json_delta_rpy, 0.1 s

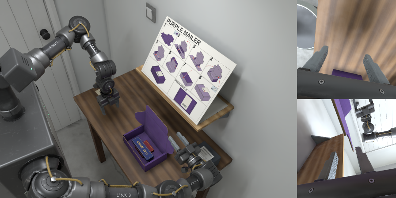R 603 -125 219, -9 99 14, -99 -11 12, 40. L 429 250 125, 2 -1 -100, 99 16 2, 78. Base. Camera 181 -644 1212, 32 59 -74, 88 -48 0

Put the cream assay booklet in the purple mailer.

{"left": {"position": {"x": 5.5, "y": 26.4, "z": -4.2}, "rotation": {"roll": 0.0, "pitch": 0.2, "yaw": 0.0}}}
